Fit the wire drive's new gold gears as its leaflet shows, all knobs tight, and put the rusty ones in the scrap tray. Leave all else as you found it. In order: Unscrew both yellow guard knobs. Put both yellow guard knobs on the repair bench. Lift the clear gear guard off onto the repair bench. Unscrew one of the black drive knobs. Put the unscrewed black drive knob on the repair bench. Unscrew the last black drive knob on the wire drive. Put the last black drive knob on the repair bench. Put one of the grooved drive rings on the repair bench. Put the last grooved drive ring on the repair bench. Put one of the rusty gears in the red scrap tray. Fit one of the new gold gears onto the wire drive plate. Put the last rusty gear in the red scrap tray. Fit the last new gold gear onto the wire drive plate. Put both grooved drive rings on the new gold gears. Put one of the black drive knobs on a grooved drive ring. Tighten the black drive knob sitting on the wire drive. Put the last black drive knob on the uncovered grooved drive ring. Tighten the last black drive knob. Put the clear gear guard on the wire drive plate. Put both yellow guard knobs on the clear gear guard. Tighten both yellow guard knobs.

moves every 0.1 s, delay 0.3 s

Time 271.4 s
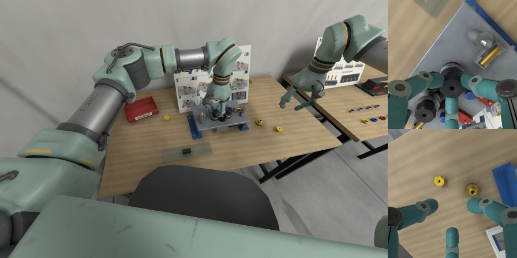C553 R597592347500600500430500571042t500471647i526515646m475514646e618539280 L521604352500600500401500487025t500520646i517490646m483489646e452546334

hold
hold
L498498499500499500500
Lt500481490i476512485m523518484
hold
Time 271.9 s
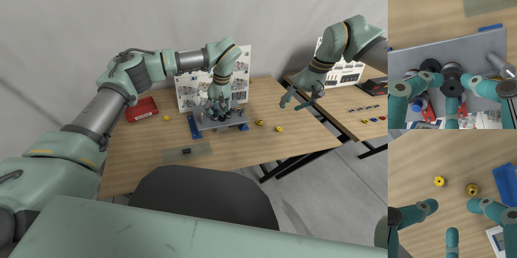C553 R597592347500600500430500571042t500471647i526515646m475514646e618539280 L521604352500600500412500452025t500520646i517490646m483489646e452548334

Lt500490496i487507494m512510494
Lt500499500i500501500m501500500
L498497499500513500500t500501500i501500500m499499500
L499498499500535500500t500503500i502499500m498499500
L499498499500557500500t500504499i503499499m497499499
